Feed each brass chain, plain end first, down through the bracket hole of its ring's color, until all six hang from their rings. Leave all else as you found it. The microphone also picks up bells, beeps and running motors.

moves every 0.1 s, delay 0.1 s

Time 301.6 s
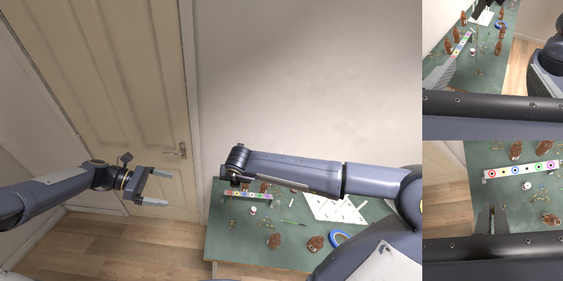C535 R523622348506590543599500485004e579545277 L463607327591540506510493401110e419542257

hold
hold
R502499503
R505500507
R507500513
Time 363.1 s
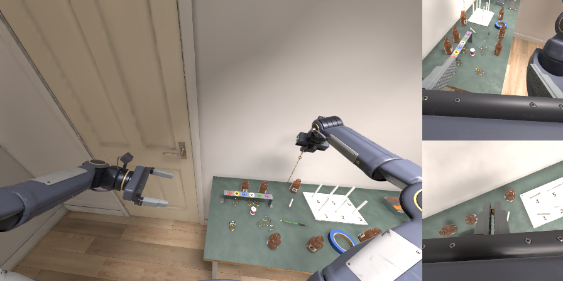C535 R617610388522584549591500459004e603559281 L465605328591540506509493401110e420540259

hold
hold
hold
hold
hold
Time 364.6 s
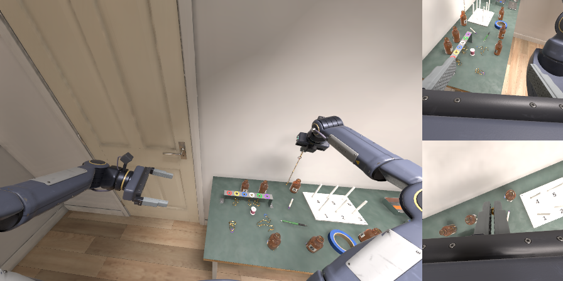C535 R617610388522584549591500459004e603559281 L465605328591540506509493401110e420540259

hold
hold
hold
hold
hold
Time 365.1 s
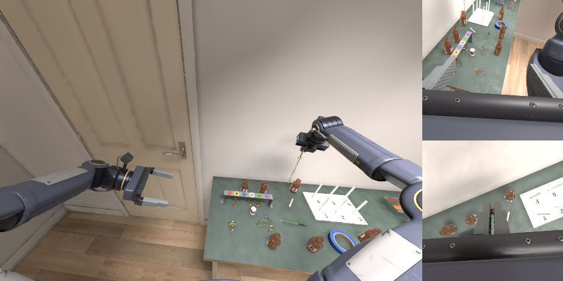C535 R617610388522584549591500459004e603559281 L465605328591540506509493401110e420540259

hold
hold
hold
hold
hold
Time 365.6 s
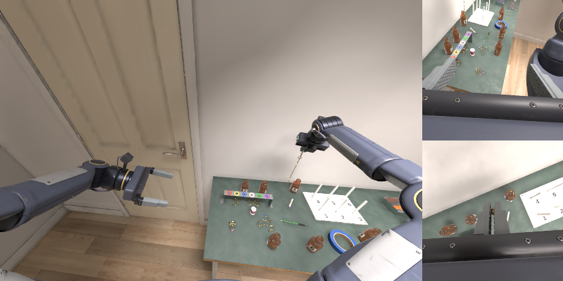C535 R617610388522584549591500459004e603559281 L465605328591540506509493401110e420540259

hold
hold
hold
hold
hold
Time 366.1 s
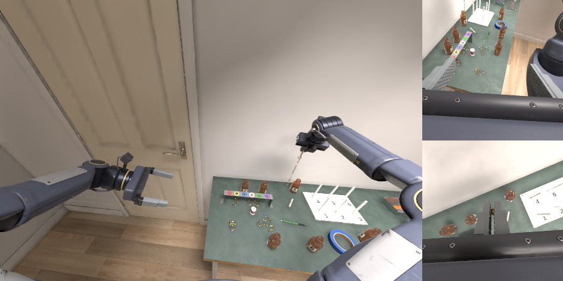C535 R617610388522584549591500459004e603559281 L465605328591540506509493401110e420540259

hold
R498499498
R496499498
R492499498500499500500
R489500498
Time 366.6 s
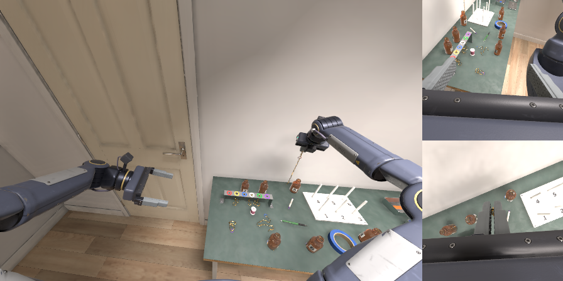C535 R616610388522584549591500459004e602558281 L465605328591540506509493401110e420540259

R485500498500498500500
R481500497499498500500
R474500497499497501500
R468500496499497501500
R463500495500496500500
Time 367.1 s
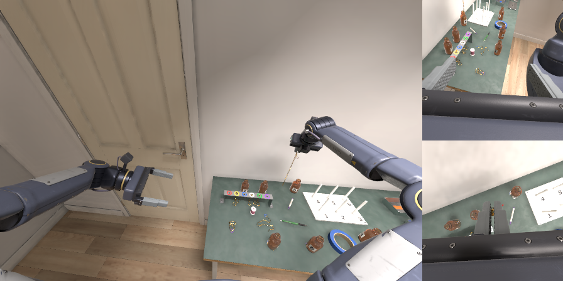C535 R606610388520585549593500463004e600556281 L465605328591540506509493401110e420540259

R459501495500495500500
R454501495499495501500
R451501495499495501500
R449501494499494500500
R447501494499494500500
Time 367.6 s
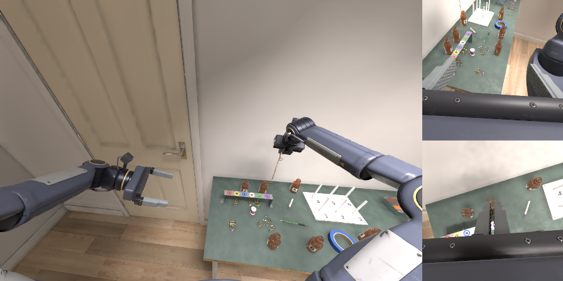C535 R581612386515586550596500472004e594554282 L463606327591540507511493401110e419541257

R446501494499494500500
R446502494499494501500
R448502494499494501500
R450502495499494501500e492505517
R454501495500495500500e492505518
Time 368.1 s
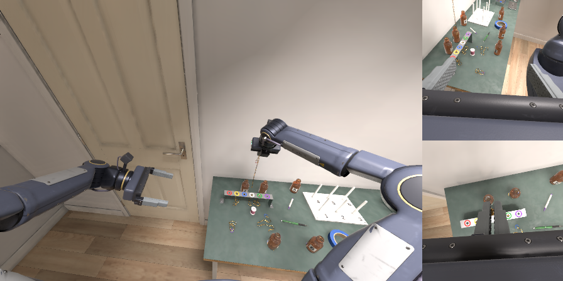C535 R556614383510586549598500481004e591555288 L465607328591540506510493401110e420542259

R456501495500495500500
R460500495500495500500
R466501496499496501500
R471501496499497501500
R477500497500498500500
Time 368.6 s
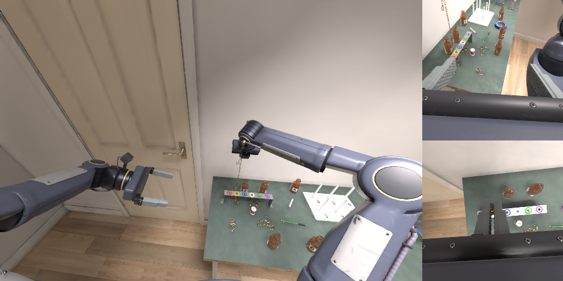C535 R536615382505587549599500489004e586556296 L465606328591540506510493401110e420541259

R484500497500498500500
R489500498
R493500498500499500500
R495499499
hold
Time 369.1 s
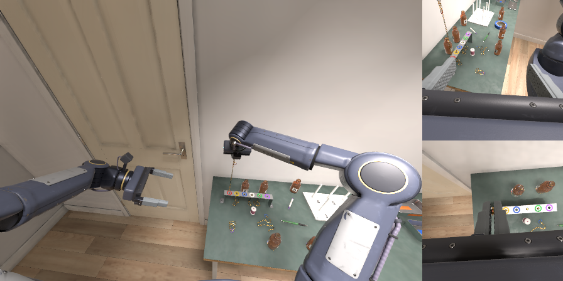C535 R529615381504587549600500491004e583557299 L465606328591540506510493401110e420541259

hold
hold
hold
hold
R501500498
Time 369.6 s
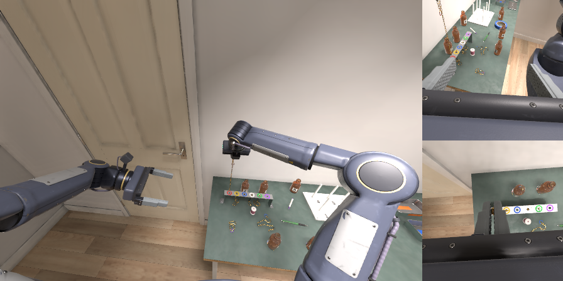C535 R528615381504587549600500491004e583557299 L465606328591540506510493401110e420541259

R502500498
hold
hold
hold
hold
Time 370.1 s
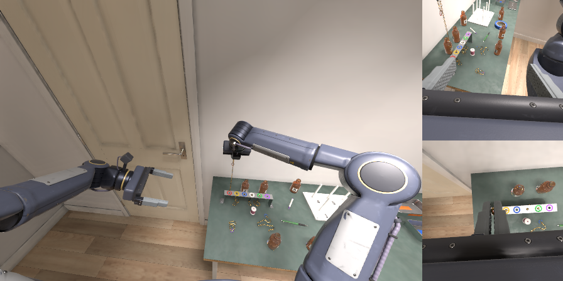C535 R529615381504587549600500491004e583556299 L465606328591540506510493401110e420541259

hold
hold
hold
hold
hold
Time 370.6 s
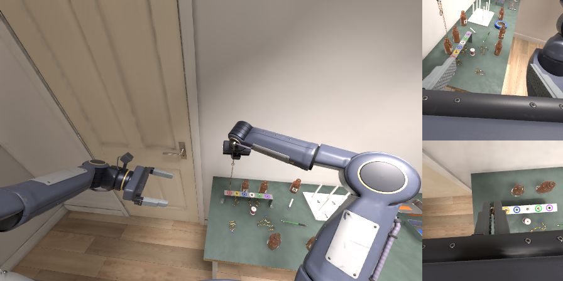C535 R529615381504587549600500491004e583556299 L465606328591540506510493401110e420541259

hold
hold
hold
hold
hold
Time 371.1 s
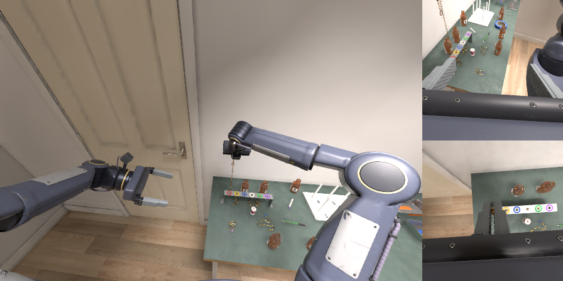C535 R529615381504587549600500491004e583556299 L465606328591540506510493401110e420541259

hold
hold
hold
hold
hold
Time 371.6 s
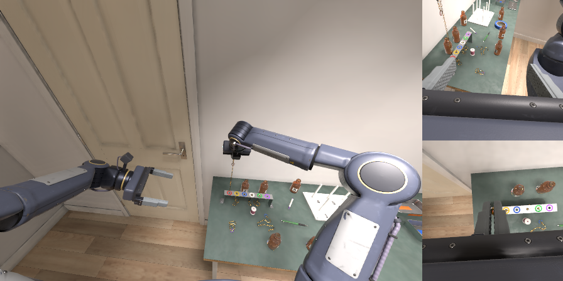C535 R529615381504587549600500491004e583556299 L465606328591540506510493401110e420541259

hold
hold
hold
hold
hold
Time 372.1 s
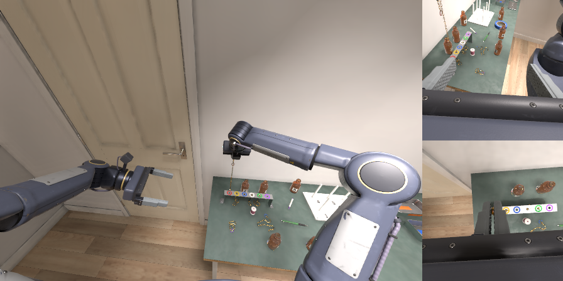C535 R529615381504587549600500491004e583556299 L465606328591540506510493401110e420541259

hold
hold
hold
hold
hold
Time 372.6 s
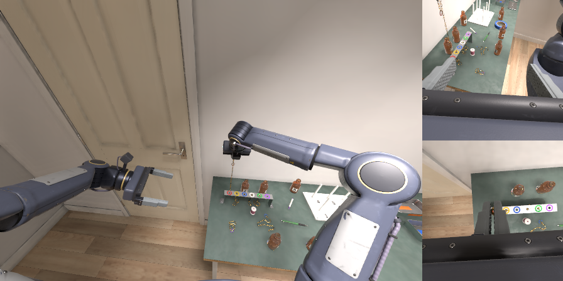C535 R529615381504587549600500491004e583556299 L465606328591540506510493401110e420541259

hold
hold
hold
hold
hold
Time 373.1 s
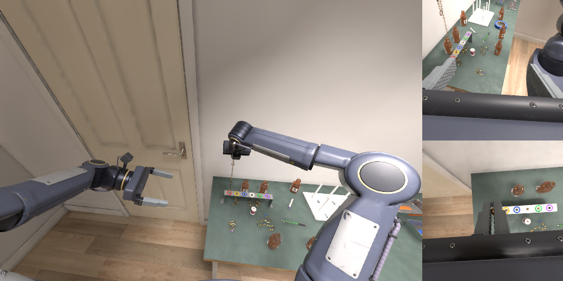C535 R529615381504587549600500491004e583556299 L465606328591540506510493401110e420541259

hold
hold
hold
hold
hold
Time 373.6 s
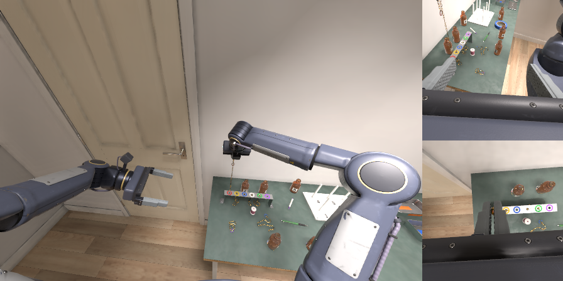C535 R529615381504587549600500491004e583556299 L465606328591540506510493401110e420541259

hold
hold
hold
hold
hold
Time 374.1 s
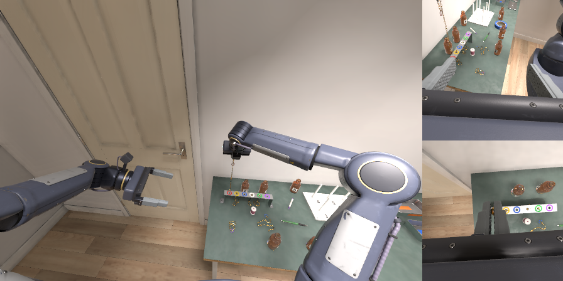C535 R529615381504587549600500491004e583556299 L465606328591540506510493401110e420541259

hold
hold
hold
hold
hold
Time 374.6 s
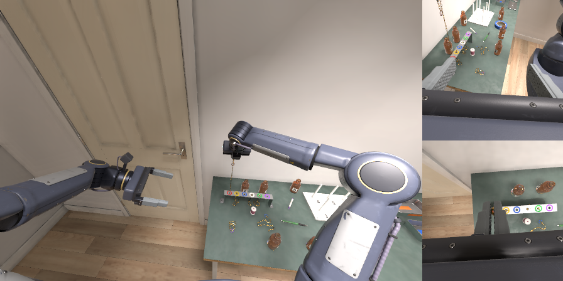C535 R529615381504587549600500491004e583556299 L465606328591540506510493401110e420541259

hold
hold
hold
hold
hold
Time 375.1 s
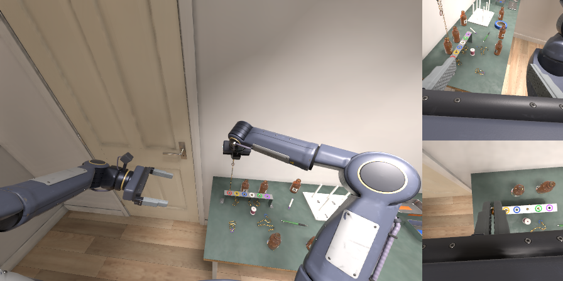C535 R529615381504587549600500491004e583556299 L465606328591540506510493401110e420541259

hold
hold
hold
hold
hold
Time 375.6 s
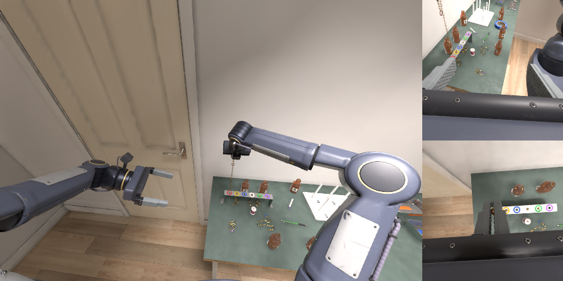C535 R529615381504587549600500491004e583556299 L465606328591540506510493401110e420541259

hold
hold
hold
hold
hold
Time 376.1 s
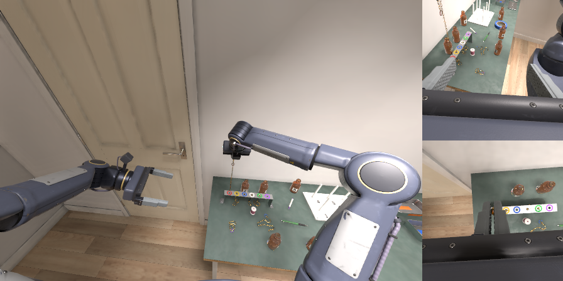C535 R529615381504587549600500491004e583556299 L465606328591540506510493401110e420541259

hold
hold
hold
hold
hold
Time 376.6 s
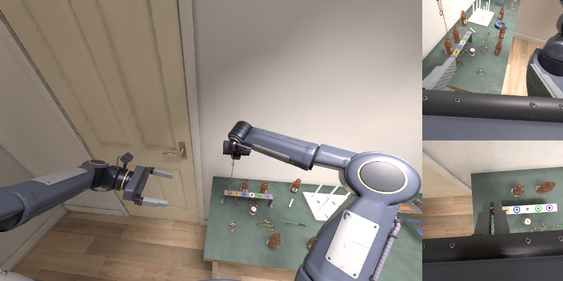C535 R529615381504587549600500491004e583556299 L465606328591540506510493401110e420541259

hold
hold
hold
hold
hold
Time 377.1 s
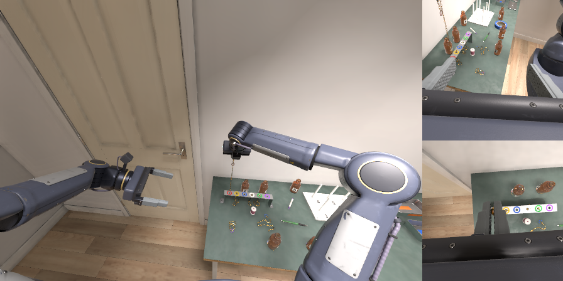C535 R529615381504587549600500491004e583556299 L465606328591540506510493401110e420541259

hold
hold
hold
hold
hold
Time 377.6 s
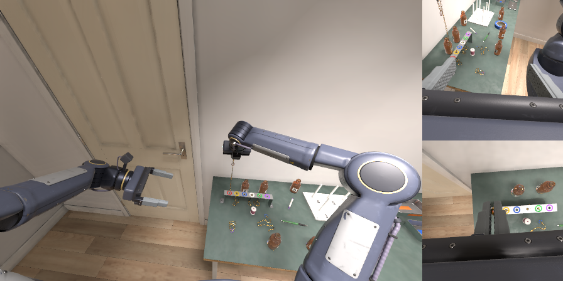C535 R529615381504587549600500491004e583556299 L465606328591540506510493401110e420541259

hold
hold
hold
hold
hold
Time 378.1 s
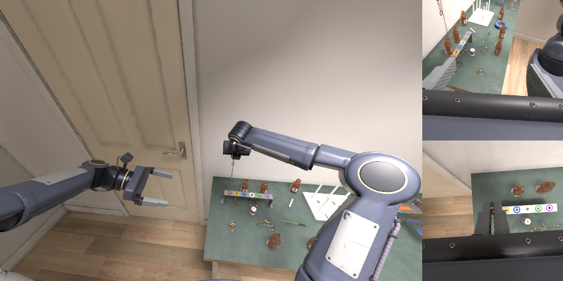C535 R529615381504587549600500491004e583556299 L465606328591540506510493401110e420541259

hold
hold
hold
hold
hold
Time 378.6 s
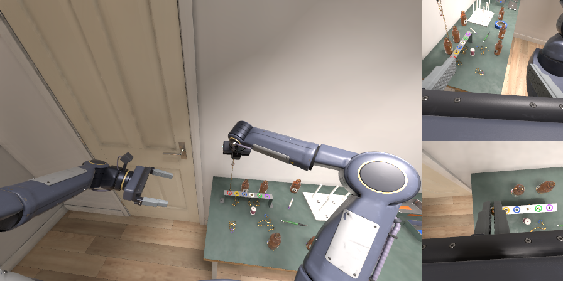C535 R529615381504587549600500491004e583556299 L465606328591540506510493401110e420541259

hold
hold
hold
hold
hold
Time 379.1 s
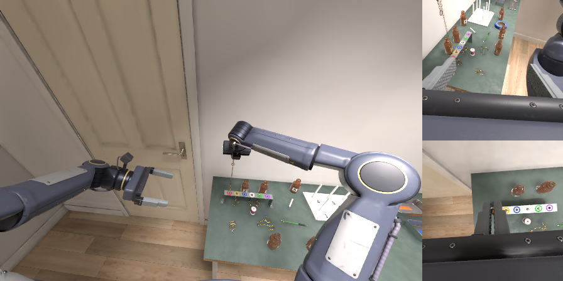C535 R529615381504587549600500491004e583556299 L465606328591540506510493401110e420541259

hold
hold
hold
hold
hold
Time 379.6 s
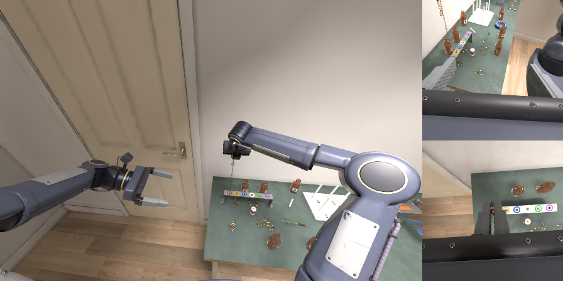C535 R529615381504587549600500491004e583556299 L465606328591540506510493401110e420541259

hold
hold
hold
hold
hold
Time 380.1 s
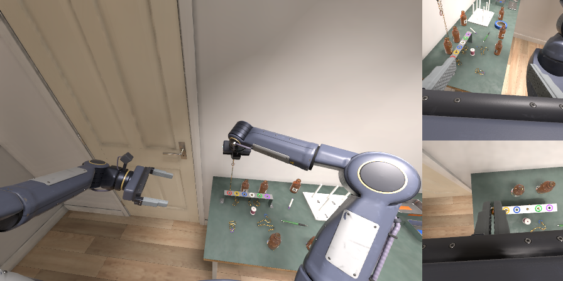C535 R529615381504587549600500491004e583556299 L465606328591540506510493401110e420541259

hold
hold
hold
hold
hold
